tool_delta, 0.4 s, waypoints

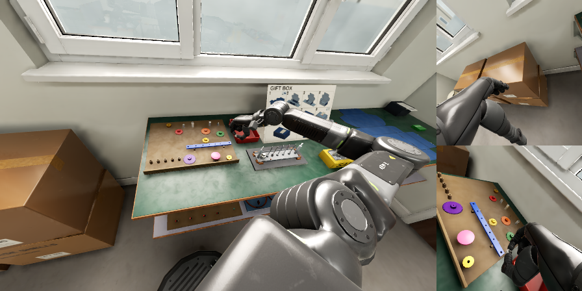R 131 459 494, -9 100 1, -70 -7 71, 1, tips 18 34 106, 19 56 108, 6 45 63, -10 43 56, -22 42 51. L -447 311 16, 0 100 0, 71 0 -70, 96, tips 15 12 123, 21 -106 124, 4 -106 125, -13 -107 122, -28 -104 102. Base. Head -46 41. Camera 559, 7 73 68, 99 -10 0

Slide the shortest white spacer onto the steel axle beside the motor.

R411367473501500500499t501506497i501494497m500500501r500500500l500500500 L500501500 B500500500
